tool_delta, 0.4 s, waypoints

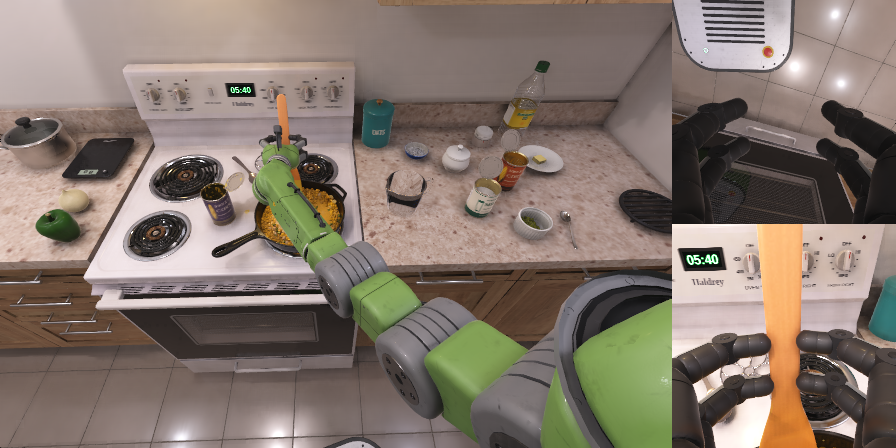R -142 544 757, -1 25 97, 100 0 2, 17, tips 18 -16 128, 18 17 131, -18 17 131, -18 -16 128. L -225 817 -9, 0 100 0, -95 0 -30, 59, tips 18 38 147, 18 -38 147, -18 -38 147, -18 38 147. Base. Head -18 50. Camera 1643, 0 77 64, 100 0 0

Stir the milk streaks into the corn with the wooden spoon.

R478474415500500500485t500513492i500475482m500474482r500524483 L501501500500500500501t500500500i500500500m500500500r500500500 B500500500
